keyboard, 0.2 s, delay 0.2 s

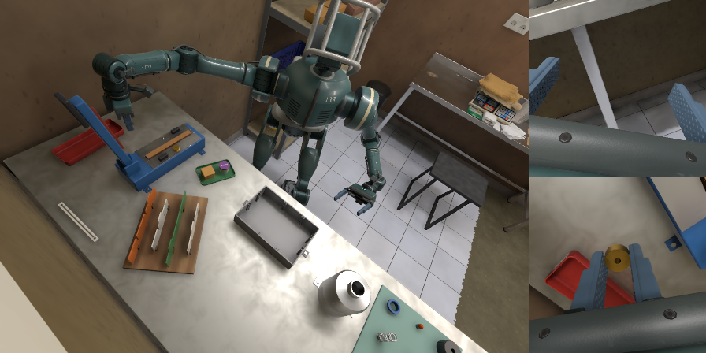R -340 662 619, 0 100 0, 44 0 -90, 23. L 527 841 490, -80 7 -60, -52 42 74, 110. Base. Camera 1585, 16 81 57, 98 -19 0

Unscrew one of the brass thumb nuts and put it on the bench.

R> a7 f20 e8 x23
